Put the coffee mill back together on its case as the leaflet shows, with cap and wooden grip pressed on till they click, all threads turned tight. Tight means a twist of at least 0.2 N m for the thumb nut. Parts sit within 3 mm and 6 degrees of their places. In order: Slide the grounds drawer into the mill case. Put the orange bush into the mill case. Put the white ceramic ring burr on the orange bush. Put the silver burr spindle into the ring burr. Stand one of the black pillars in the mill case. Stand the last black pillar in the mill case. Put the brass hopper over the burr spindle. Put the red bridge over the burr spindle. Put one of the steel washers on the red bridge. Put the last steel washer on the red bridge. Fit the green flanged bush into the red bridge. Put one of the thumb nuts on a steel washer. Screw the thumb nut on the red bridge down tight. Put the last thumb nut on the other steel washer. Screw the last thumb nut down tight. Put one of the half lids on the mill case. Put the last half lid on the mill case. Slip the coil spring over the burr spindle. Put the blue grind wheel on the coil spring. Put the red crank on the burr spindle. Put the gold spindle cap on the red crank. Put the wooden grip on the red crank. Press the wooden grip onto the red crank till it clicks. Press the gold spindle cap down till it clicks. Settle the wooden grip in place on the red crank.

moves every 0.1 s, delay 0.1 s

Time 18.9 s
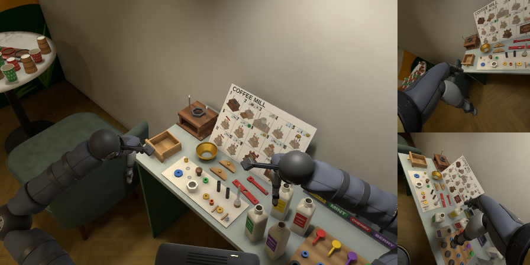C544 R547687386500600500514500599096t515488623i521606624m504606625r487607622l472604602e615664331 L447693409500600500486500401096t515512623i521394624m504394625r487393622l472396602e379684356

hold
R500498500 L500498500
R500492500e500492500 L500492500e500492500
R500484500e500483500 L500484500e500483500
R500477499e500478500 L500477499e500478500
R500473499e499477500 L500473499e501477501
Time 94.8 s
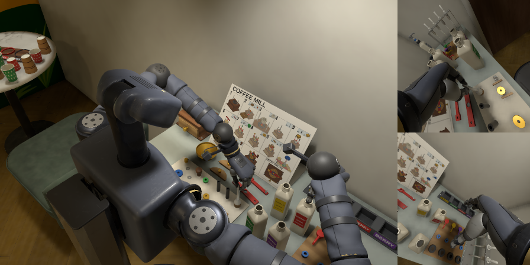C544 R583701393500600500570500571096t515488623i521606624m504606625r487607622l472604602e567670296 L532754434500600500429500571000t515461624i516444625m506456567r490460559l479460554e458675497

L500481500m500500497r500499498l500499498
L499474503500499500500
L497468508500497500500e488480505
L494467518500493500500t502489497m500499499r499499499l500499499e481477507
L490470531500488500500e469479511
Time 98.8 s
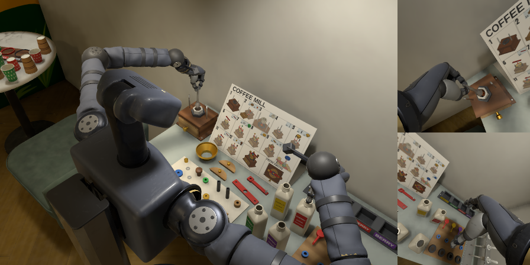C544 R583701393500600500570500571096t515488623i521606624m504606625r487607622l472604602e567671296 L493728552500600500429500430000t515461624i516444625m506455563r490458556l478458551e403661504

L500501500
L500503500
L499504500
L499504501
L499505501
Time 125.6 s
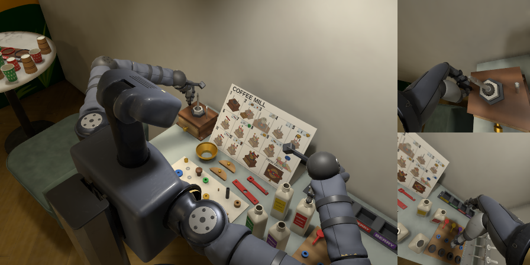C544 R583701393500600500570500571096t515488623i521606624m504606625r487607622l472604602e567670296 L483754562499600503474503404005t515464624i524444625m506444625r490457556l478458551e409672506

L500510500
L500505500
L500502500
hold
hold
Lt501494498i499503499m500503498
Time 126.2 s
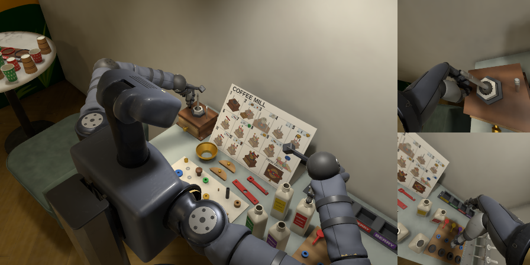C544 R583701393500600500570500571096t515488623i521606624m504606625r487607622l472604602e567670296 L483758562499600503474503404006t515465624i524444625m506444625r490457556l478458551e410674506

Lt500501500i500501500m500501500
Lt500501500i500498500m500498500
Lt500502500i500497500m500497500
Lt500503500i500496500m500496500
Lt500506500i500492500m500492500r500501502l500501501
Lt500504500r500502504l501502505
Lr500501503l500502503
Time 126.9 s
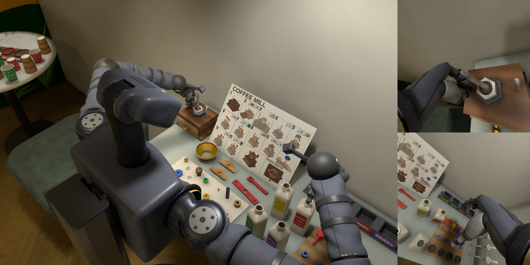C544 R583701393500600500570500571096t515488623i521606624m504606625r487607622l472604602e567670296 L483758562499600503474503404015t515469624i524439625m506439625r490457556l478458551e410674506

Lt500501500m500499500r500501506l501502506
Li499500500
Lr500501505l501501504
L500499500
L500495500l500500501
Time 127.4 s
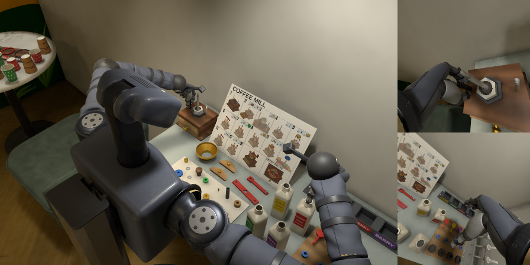C544 R583701393500600500570500571096t515488623i521606624m504606625r487607622l472604602e567670296 L483758562499600503474503404022t515472624i524435625m506435625r490459564l479461558e410674506

L500489500r500500501
L500481500
L500472500
L500472500e495487499
L500478500
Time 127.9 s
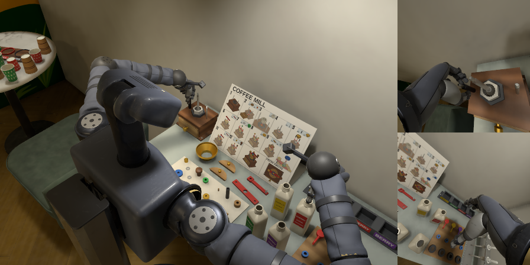C544 R583701393500600500570500571096t515488623i521606624m504606625r487607622l472604602e567670296 L483750562500600503474503404022t515472624i523435625m506435625r490460566l479461559e408672506

L500487499
hold
hold
hold
L500500500
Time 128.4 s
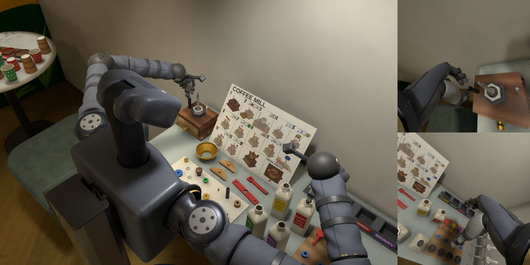C544 R583701393500600500570500571096t515488623i521606624m504606625r487607622l472604602e567671296 L483744562499600503474503404022t515472624i523435625m506435625r490460566l479461559e407669505

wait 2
L500492500t500502500i500498500m500498500
L501483498
L502473493500502501500
L504468486500505501500
L508468474500508501500e491487497
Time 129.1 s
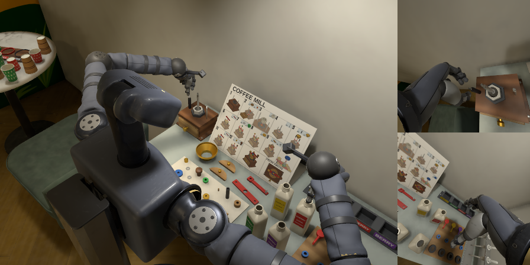C544 R583701393500600500570500571096t515488623i521606624m504606625r487607622l472604602e567671296 L484735560499600503472503404026t515474624i523433625m506433625r490460566l479461559e405666505

L513473463500511501500e493487497
L515482455500514502500e493489497
L516491451500516502500
L517498449500516502500
L517503449501516502500
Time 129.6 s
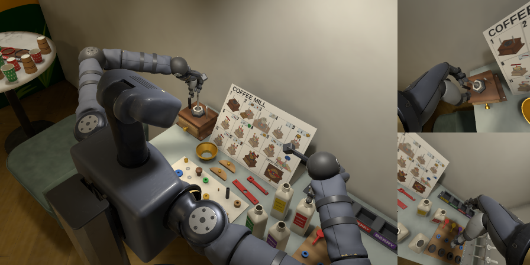C544 R583701393500600500570500571096t515488623i521606624m504606625r487607622l472604602e567670296 L491725538497600504450502414026t515474624i523433625m506433625r490460566l479461559e401661503

L517506448501517502500e508497501
L517508448500516502500e511497502
L517510449500516502500e514498503
L517512450501516501500e518499503
L516513450501516501500
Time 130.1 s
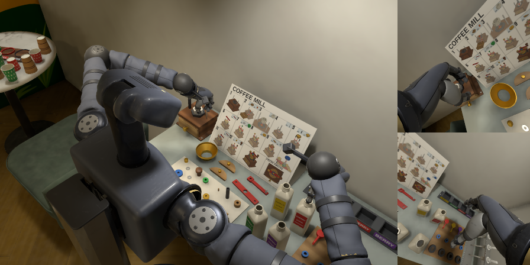C544 R583701393500600500570500571096t515488623i521606624m504606625r487607622l472604602e567670296 L500729511495600508426502433026t515474624i523433625m506433625r490460566l479461559e406660504

L516513450501516502500
L516513450501516501500
L516515450501515501500e533503501
L516516450501515501500e536503500
L516516451501516501500e539505497
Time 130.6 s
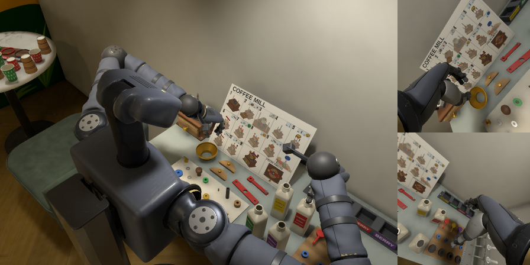C544 R583701393500600500570500571096t515488623i521606624m504606625r487607622l472604602e567670296 L509737484495599512410501457026t515474624i523433625m506433625r490460566l479461559e420661506

L515517452501516501500e538509496
L515518451501515501500e539511495
L515519452501515500500e543513490
L515520453501515500500
L514520457501513500500
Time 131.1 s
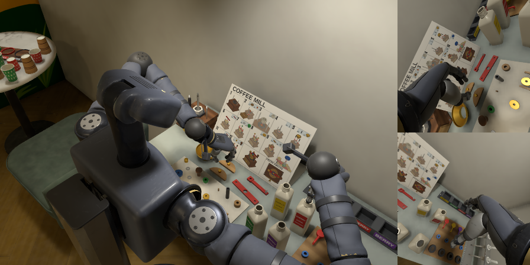C544 R583701393500600500570500571096t515488623i521606624m504606625r487607622l472604602e567671296 L518746458498599516401500484026t515474624i523433625m506433625r490460566l479461559e442666503

L511520463501511500500
L508520474501509500500
L505521483501506500500
L502518492e509513495
L500513498e504506498
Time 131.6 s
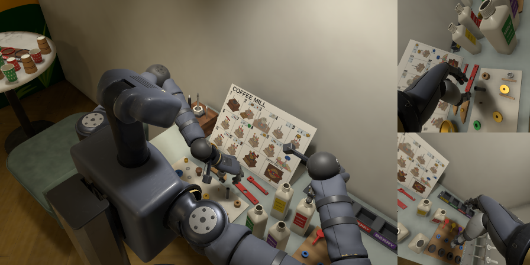C544 R583701393500600500570500571096t515488623i521606624m504606625r487607622l472604602e567670296 L523757443500598518400500500026t515474624i523433625m506433625r490460566l479461559e458676497

L500507501e500504500
Le499502501
hold
hold
L500499500
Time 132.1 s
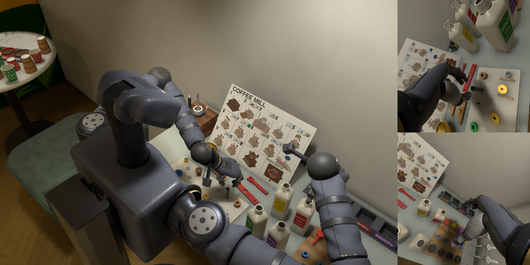C544 R583701393500600500570500571096t515488623i521606624m504606625r487607622l472604602e567671296 L523760443500598518400500500026t515474624i523433625m506433625r490460566l479461559e459678497

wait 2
L500504500
L500508500
L500514500499501500500
L499520499
L499523500500500500500
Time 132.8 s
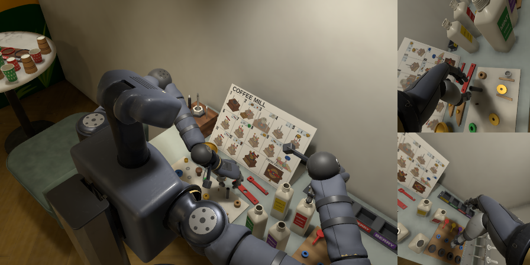C544 R583701393500600500570500571096t515488623i521606624m504606625r487607622l472604602e567671296 L523763443500599517400500501026t515474624i523433625m506433625r490460566l479461559e459680496

L499524500e503515496
L500521500
L500516499
L500511500
L500505500
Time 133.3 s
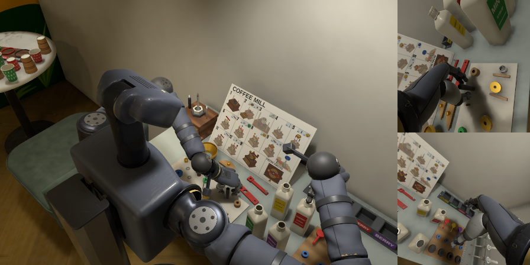C544 R584701393500600500570500571096t515488623i521606624m504606625r487607622l472604602e567670296 L523775443500599517400500501026t515474624i523433625m506433625r490460566l479461559e459688495

L500502500
hold
hold
hold
Lt500495500i500505500m500505500
hold
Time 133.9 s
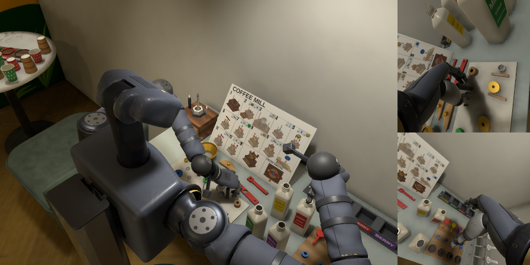C544 R583701393500600500570500571096t515488623i521606624m504606625r487607622l472604602e567670296 L523776442500599517400500501026t515474624i523433625m506433625r490460566l479461559e459690495

Lt500495500i500505500m500505500
Lt500496500i500505500m500505500
Lt500496500i500505500m500505500
Lt500496500i500505500m500505500
Lt500501500i500505500m500505500
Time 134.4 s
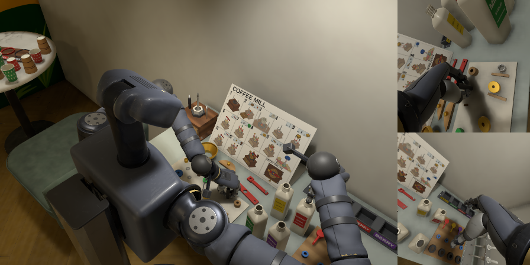C544 R583701393500600500570500571096t515488623i521606624m504606625r487607622l472604602e567670296 L523776443500599517400500501011t515467624i524441626m506441625r490460566l479461559e459690495

Lt500499500i500501500m500501500
Lt500494498i500502499m500502499r500500499
Lt501488496i499503498m500502498r500500497l500499498
Lt501486496i499505498m499504498l501500497
Lt501489497m499505497r500500497l501499497
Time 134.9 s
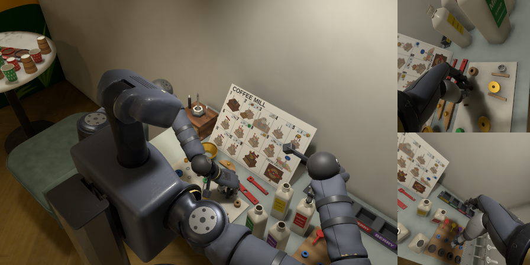C544 R583701393500600500570500571096t515488623i521606624m504606625r487607622l472604602e567670296 L523776443500599517400500501008t515465624i524443625m507442625r490460564l479461558e459690495

Li499506498r500500497l501499498
Ll500500498
Lm500505498r500500497l500500498
hold
Lr500500497l500499498
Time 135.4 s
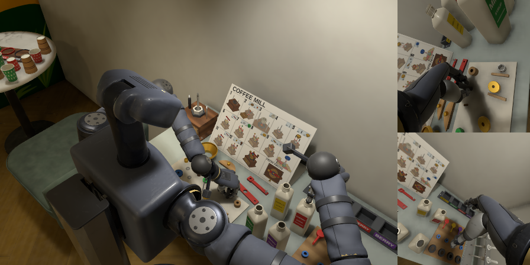C544 R583701393500600500570500571096t515488623i521606624m504606625r487607622l472604602e567670296 L523776442500599517400500501006t516465624i524443625m506443625r491460560l479460554e459690495

L500498500
L500495500
L500490501r499499499l500499498
L500484502
L498478508500497500500
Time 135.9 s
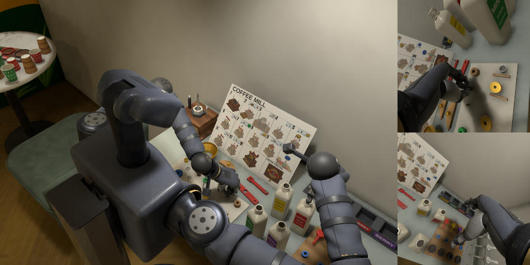C544 R583701393500600500570500571096t515488623i521606624m504606625r487607622l472604602e567670296 L523773443500599517400500501006t516464624i524443625m506443625r490459557l478459552e459688495

L496474520500494500500t500490497r500499499e488478509
L494473532500490500500e480474513
L492473542500487500500e473475514
L491474548500485500500t499491497r500498499e469477514
L490475550500485501500e468477511
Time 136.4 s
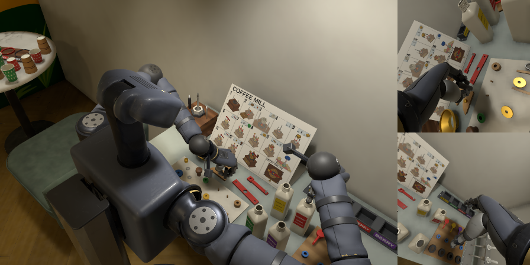C544 R584701393500600500570500571096t515488623i521606624m504606625r487607622l472604602e567671296 L520759458498599517401500484006t516464624i524443625m506443625r490458556l478458551e451677500

L491477551500485501500e467480510
L491478551500484500500e469483507
L491478552500484500500e471483505
L490480552500484500500
L491480553501484500500
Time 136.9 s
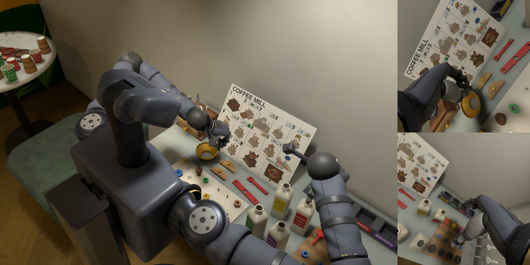C544 R583701393500600500570500571096t515488623i521606624m504606625r487607622l472604602e567670296 L515747486493599515410500457006t515464624i524443625m506443625r490457556l478458551e433667505

L491481553501484501500
L491481553500484501500e482489500
L491482552500484500500e486489499
L490482553501484500500
L490484553501484500500
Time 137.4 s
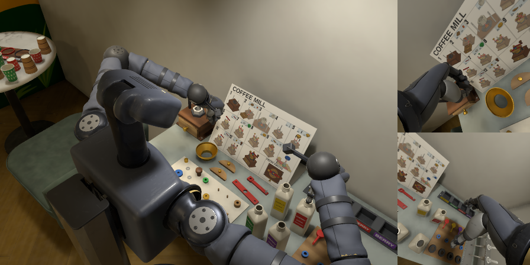C544 R583701393500600500570500571096t515488623i521606624m504606625r487607622l472604602e567671296 L509737514488599512427499432006t515464624i524443625m506443625r490457556l478458551e422661505

L491487551500485500500
L491490547500486500500
L493495539501488500500e503499500
L495502529501491500500e506500500
L497508518500494500500
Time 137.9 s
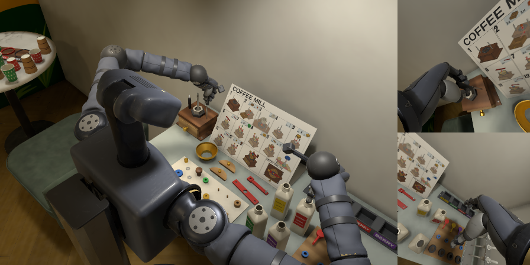C544 R583701393500600500570500571096t515488623i521606624m504606625r487607622l472604602e567671296 L504732538486599509446499416006t515464624i524443625m506443625r490457556l478458551e420661505

L498512508
L499510502
L500505500501500500500
hold
hold
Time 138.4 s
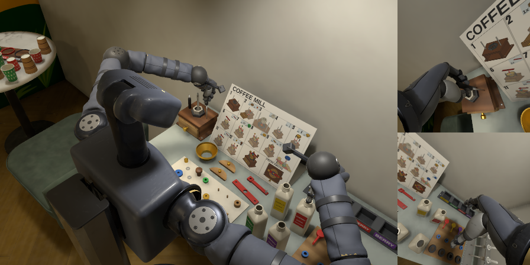C544 R583701393500600500570500571096t515488623i521606624m504606625r487607622l472604602e567671296 L504736541485599508450500414006t515464624i524443625m506443625r490457556l478458551e422663506

hold
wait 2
L500500500500500499500
L499499499500500497500
L499500499499500496500
L499501500499500497500
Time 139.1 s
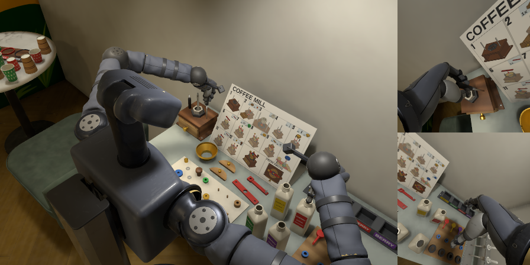C544 R584701393500600500570500571096t515488623i521606624m504606625r487607622l472604602e567671296 L504736541488599508449501414006t515464624i524443625m506443625r490457556l478458551e421663506

L499502500500500498500t498491497i498506498
L500504500
L500505500
L500504500
L500502500
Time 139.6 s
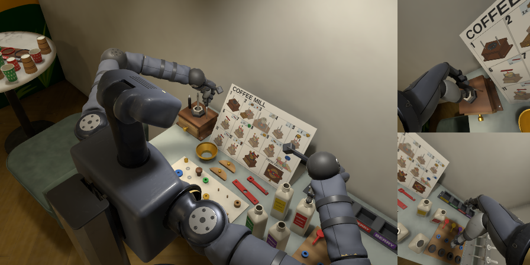C544 R583701393500600500570500571096t515488623i521606624m504606625r487607622l472604602e567671296 L504738541490599508449502414006t514465624i523443625m506443625r490457556l478458551e419664506

L500501500
hold
hold
L500503500
L500507500
L500512500
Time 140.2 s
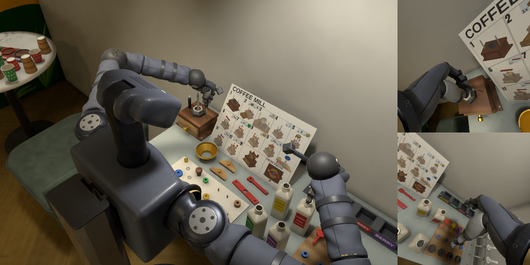C544 R583701393500600500570500571096t515488623i521606624m504606625r487607622l472604602e567671296 L504739541490599508449502414006t514465624i523443625m506443625r490457556l478458551e419665506

L500517500
L500520500
L500522500e505506500
L500523500
L500522500
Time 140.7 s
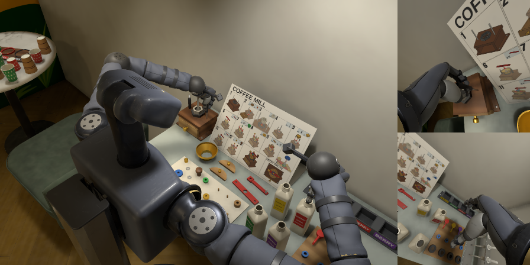C544 R583701393500600500570500571096t515488623i521606624m504606625r487607622l472604602e567671296 L504748541490599508449502414006t514465624i523444625m506443625r490457556l478458551e422668506

L500519500
L500515500
L500510500
L500506500
hold
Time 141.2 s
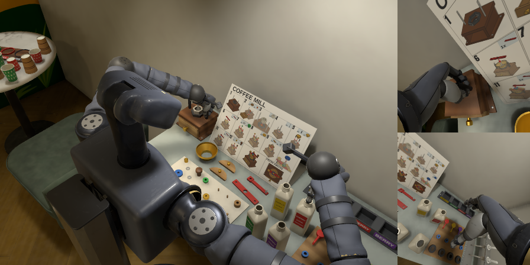C544 R583701393500600500570500571096t515488623i521606624m504606625r487607622l472604602e567671296 L504757541490599508449502414006t514465624i523444625m506443625r490457556l478458551e424673506

hold
Lt501493498i499504499m500503499
Lt500498500i500501500m500501500
Lt500501500i500499500m500499500
Lt500502500i500498500m500498500
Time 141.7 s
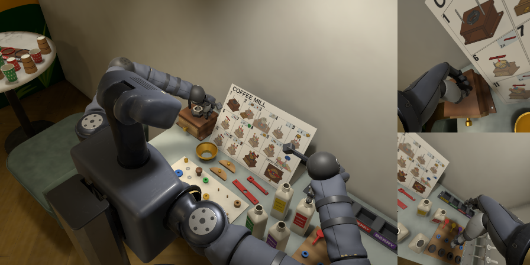C544 R583701393500600500570500571096t515488623i521606624m504606625r487607622l472604602e567671296 L504758541490599508449502414007t514465624i523443625m506443625r490457556l478458551e424673506

Lt500503500i500497500m500496500
Lt500504500i500496500m500496500
Lt500504500i500494500m500494500r500502504l500500503
Li500495500r500501503l500501503
Lt501502500r500502507l501502506
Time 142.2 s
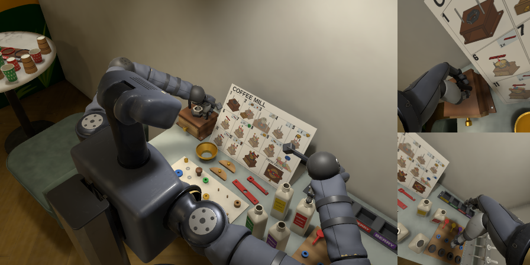C544 R583701393500600500570500571096t515488623i521606624m504606625r487607622l472604602e567671296 L504758541490599508449502414017t514470624i523438625m506438625r490457557l478459552e424673506

Lr500501504l500501503
Lr500500504l500500503
Lr500500502l500500502
L500498500r500500502
L500492500r500500502
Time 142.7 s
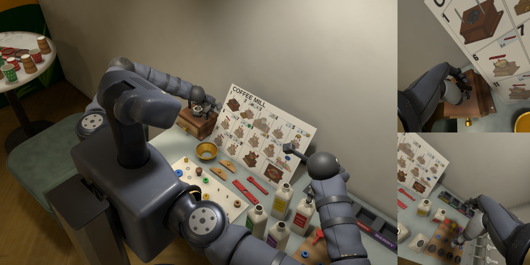C544 R583701393500600500570500571096t515488623i521606624m504606625r487607622l472604602e567671296 L504758541490599508449502414022t515472624i523435625m506435625r490459563l478460557e424673506

L499485500r500500502l500500501
L499477500r500501501
L500471500r500501501e495485500
L500474500l501501501e496484499
L500482500e496489499
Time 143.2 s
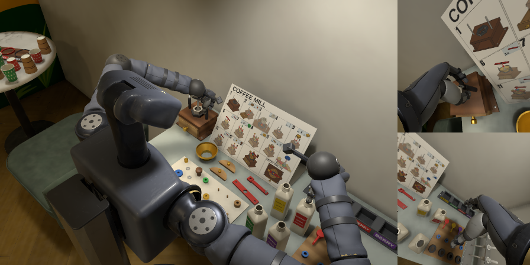C544 R583701393500600500570500571096t515488623i521606624m504606625r487607622l472604602e567670296 L504749541490599508449502414022t515472624i523435625m506435625r490460566l478460559e421669506

L500493499
hold
hold
hold
hold
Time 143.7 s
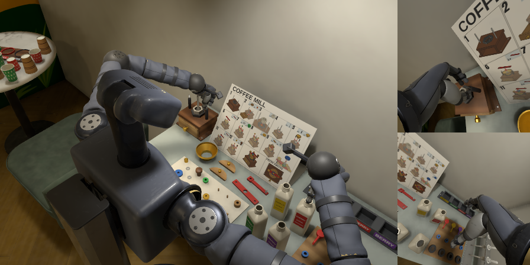C544 R583701393500600500570500571096t515488623i521606624m504606625r487607622l472604602e567671296 L504744541490599508449502414022t515472624i523435625m506435625r490460566l479461560e421666506

Lt500502500i501496500m500499500
Lt500516502i501479500m500488501r500501504l500500501
Lt500539498i500462496m500466498r498491529l500500515
Lt500554487i499448486m499452492r496456547l496480540
Lt499547481i497456482m498451484r496421536l492438539
L500499500t499528484r498424512l488417509
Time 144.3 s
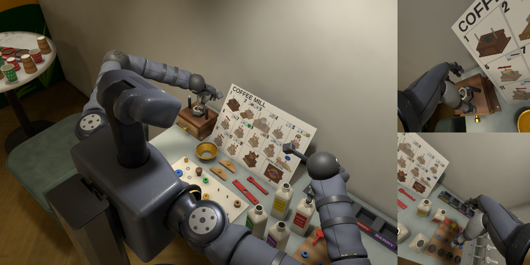C544 R583701393500600500570500571096t515488623i521606624m504606625r487607622l472604602e567671296 L504744541490599508449502414096t515517620i523389618m506395622r487438608l478454590e421666506

Lt500511492i498489493m499486492r501450491l494438487
Lt501504496i499496497m500493495l500474483
Lr501492494l502493493
L500496500t500494505i500509507m500508507r501509508l502505505
L500488499t500488509i500512510m500512510
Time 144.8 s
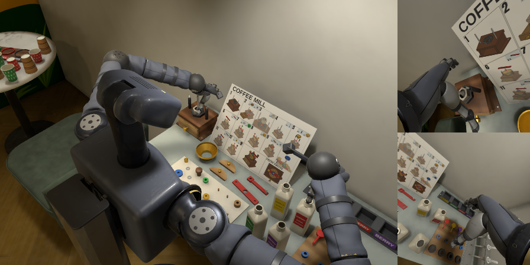C544 R583701393500600500570500571096t515488623i521606624m504606625r487607622l472604602e567671296 L504744541490599508449502414096t515536607i521370607m504370609r487371605l471380590e421666506

L499481494499501499500t500488509i500512510m500512510r500511509
L499476486499503499500t500490506i500511507m500508505r500506504l500505504
L499481474498505498500i500507504m500506503r500506504l500504503
L498490462498507498500t500496502m500504502
L498502454497509497500t500497502e489497499
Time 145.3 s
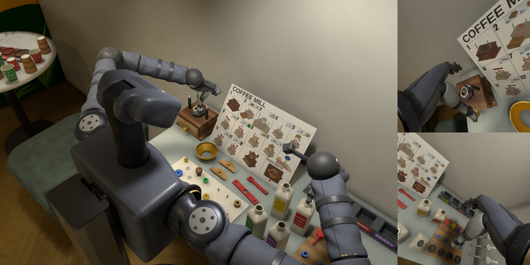C544 R583701393500600500570500571096t515488623i521606624m504606625r487607622l472604602e567671296 L504735533493600506445502416096t515521618i521387620m504386621r488385617l472391599e416663506

L498513450496509497500t500500501i500502501e492502500
L498523451496509497500t500492503i500509504m500506502
L498531454496509498500t500502499i500500501m500501500
L499536462497508498500t500501500m500499500
L499541471498505498500t500503499
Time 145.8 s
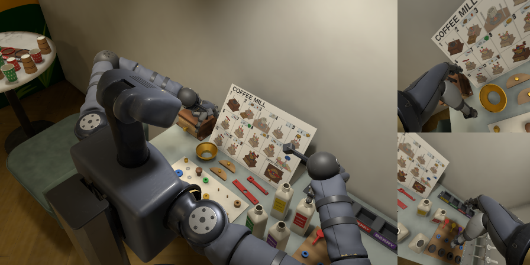C544 R583701393500600500570500571096t515488623i521606624m504606625r487607622l472604602e567670296 L503745508499600502432500427096t515517620i521391622m504390622r488387618l472392600e412666506

L499541482498503499500i500499499e511521501
L499536491e510516500
L500527496e508514500
L500520499500501500500e504511500
L500512500e502506500
